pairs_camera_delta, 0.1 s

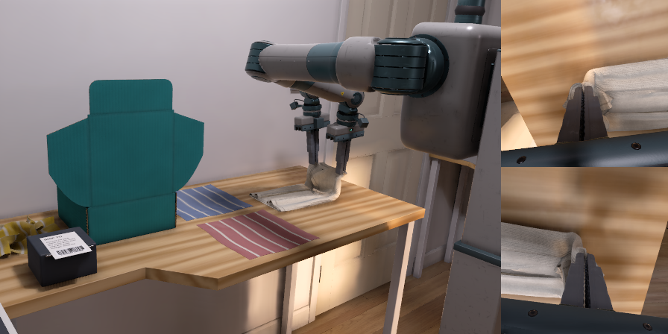R 228 -24 1746, 6 96 25, 83 -19 52, 4. L 306 11 1634, -4 92 39, -83 19 -52, 2. Base. Camera 547, 6 -96 -27

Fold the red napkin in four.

R: position x=-26 y=-8 z=-21 rotation rx=+1.4 ry=+0.6 rz=-2.0 grip=-4 | L: position x=-25 y=-7 z=-21 rotation rx=+0.9 ry=+0.7 rz=-2.2 grip=-2 | base forward=+0 left=+0 turn_left=+0.0
